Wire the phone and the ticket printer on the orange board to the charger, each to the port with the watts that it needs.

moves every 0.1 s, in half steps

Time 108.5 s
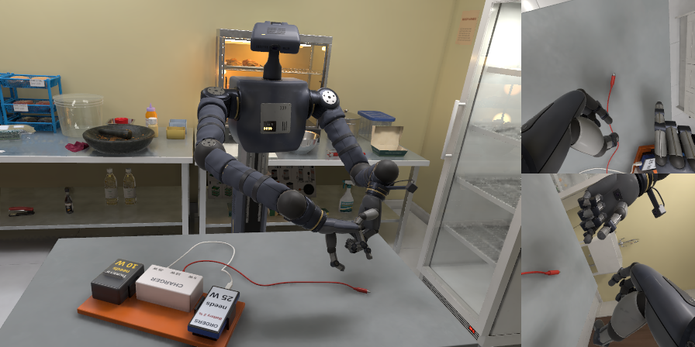C521 R569633446544580459589469535041t515510615i515589624m506543574r490540566l479539559e469587505 L575630474421532447461408501007t515469624i515437626m506456574r490460566l479461560e608621575

R505518518535544459500t500506491i501488483 L521492481468554473500
R505518521538546462500t500504495i501491488 L519490479468554473500
R505518521543546463500t500506497i500499504m500500499r500500499 L518488478469554471500
R506518522543546466500t501502498i500502501m499500500r500499500 L519486477468554470500
R509518522543546469500t500501501i501497496m500500499r500500499 L519486477468552470500
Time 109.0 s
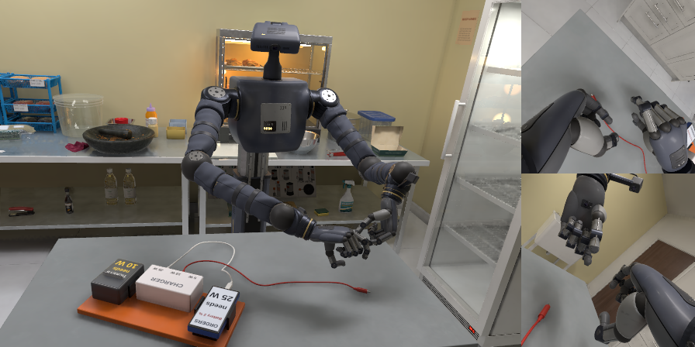C521 R571638452555577468575437478028t516518607i515579613m506543574r490540566l479539559e459598509 L580628469413544480452428550007t515469624i515437626m506456574r490460566l479461560e613613570

R511520524546546471500t500507500i502488491m500500497r500500497l500501498 L519486477468552470500
R509522522546548474500t500500499i500499496m500500501r500500501l500501500 L519484477466552469500
R508522521546550477500r500500501l500500501 L517484475466552469500
R509524522547550481500m500500502 L516484477466552469500
R511526521548550484500t500498500 L516484477465552467500
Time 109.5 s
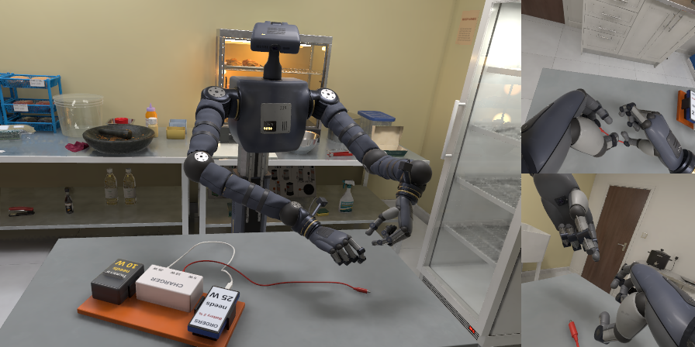C521 R574644459559577476537447423027t516518606i516576607m506543574r490540566l479539559e461598509 L586624463425566504471462588007t515469624i515437626m506456574r490460566l479461560e613603562

R511526521548550487500 L518484478466550466500
R511528518546552491500e544510505 L518486478466550466500
R510528515545552496500e555506505 L515486478466550466500
R510528512543550501500 L515488481466548466500
R510528510538546503500 L515490481465548465500
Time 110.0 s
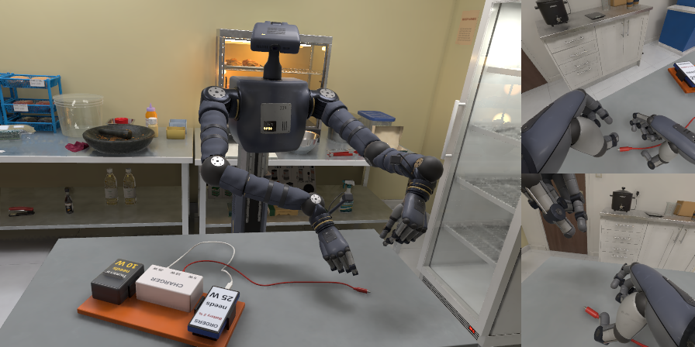C521 R576653463554583483490485402027t516517607i516577607m506543574r490540566l479539560e473601511 L591622458455589508510496599007t515469624i515437626m506456574r490460566l479461560e611594556

R509528508531540505500 L514490483465548465500
R509528505524532506500 L512492484465548465500
R509528503514518505500 L514494485465548462500
R507526501506508503500 L512498487465548462500
R503516500 L509500487465546462500
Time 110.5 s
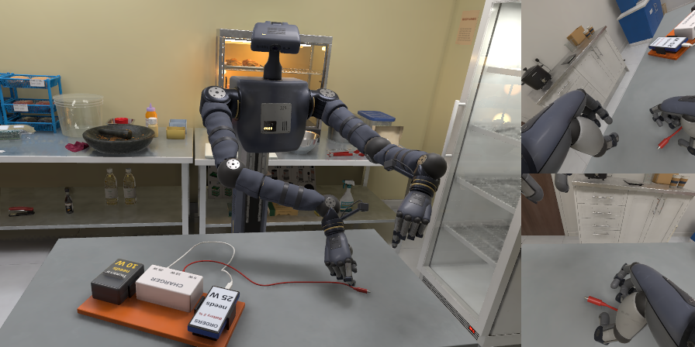C521 R578661464548587486470501404027t516517607i516577607m506543574r490540566l479539560e485604515 L596621453489599489556515582007t515469624i515437626m506456574r490460566l479461560e610589553

R500504500 L508502488465546462500
L510506493466546460500
L508508494467544462500
L507510496469540463500
R500500500 L507512496472534466500
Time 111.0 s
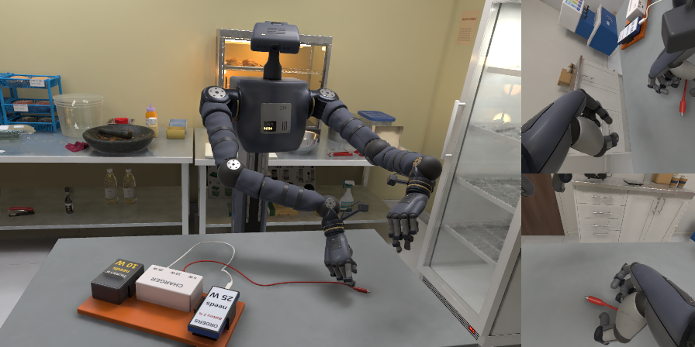C521 R578661464548587486471500404027t516517607i516577607m506543574r490540566l479539560e485604516 L599622449513590459588509547007t515469624i515437626m506456574r490460566l479461560e611592555

L508516497476528473500
L506518497482524478500
L503524497488516486500
L501524499496508493500
L500514500
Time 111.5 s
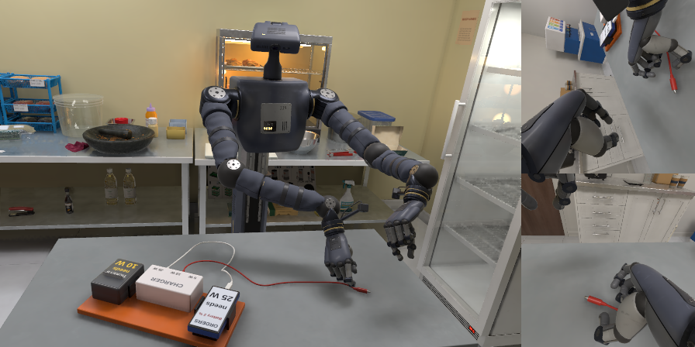C521 R578661464548587486471500404027t516517607i516577607m506543574r490540566l479539560e485604516 L601627448519582446595500532007t515469624i515437626m506456574r490460566l479461560e611596557

L500504500
hold
hold
R510510493t500504500i500496501
R519522485t501505500
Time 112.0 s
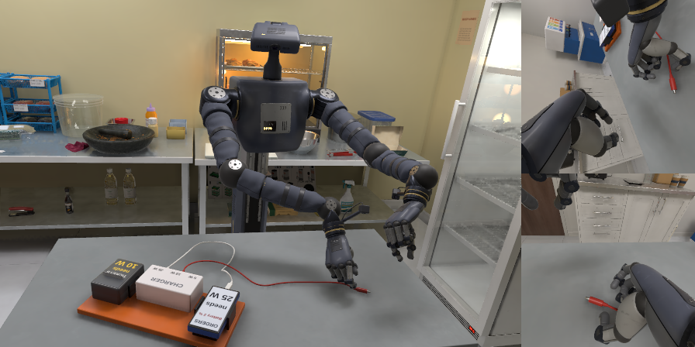C521 R579662463548587486471500404024t516519607i516575608m506543574r490540566l479539560e487605516 L601628448519582446595500532007t515469624i515437626m506456574r490460566l479461560e611596557

R521530487i501495500
R517532491i501495500e532502513
R510526495t500501500i501495500e523502510 Le506498503
R504518498499502499500t500501500i501495500e514504508
Rt499496500i500495500e506502505
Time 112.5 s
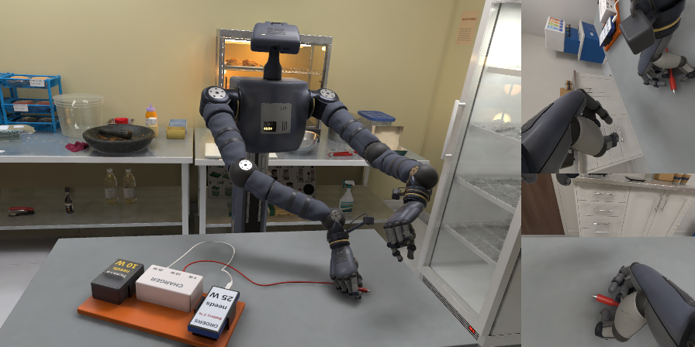C521 R582669461548587485470500405017t517523606i518567608m506543574r490540566l479539560e494606519 L601628448519582446595500532007t515469624i515437626m506456574r490460566l479461560e612595557

R501502501i500495500
Ri500495500
Rt500499500i501495500
Ri501495500
Ri501495500
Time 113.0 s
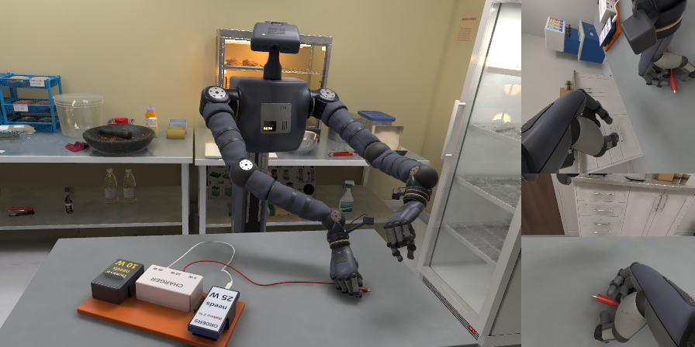C521 R583669461548586485470500405017t517519606i519559608m506543574r490540566l479539560e494606520 L601628448519582446595500532007t515469624i515437626m506456574r490460566l479461560e612595557

Ri500495500
Ri500495500
Ri501495499
Ri501495499
Ri501495499
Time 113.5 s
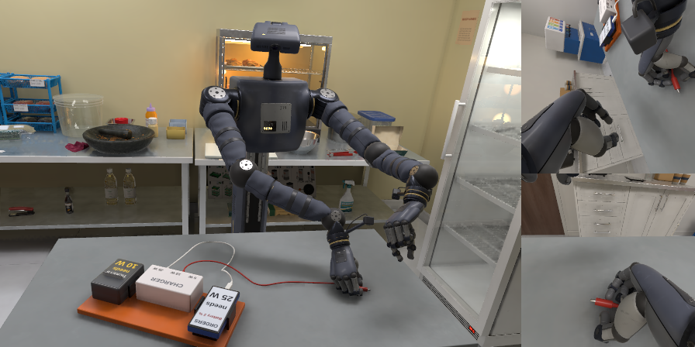C521 R583669461548586485470500405013t517519606i520552608m506543574r490540566l479539560e494606520 L601628448519582446595500532007t515469624i515437626m506456574r490460566l479461560e612595557

Ri500496499
Rt500502500i500499500
Rt500505499i500498498m500500499r500500499l500500499
Rt500508499i501495497m500500497r500500497l500500497
Rt500509498i501494496m500500497l501500497
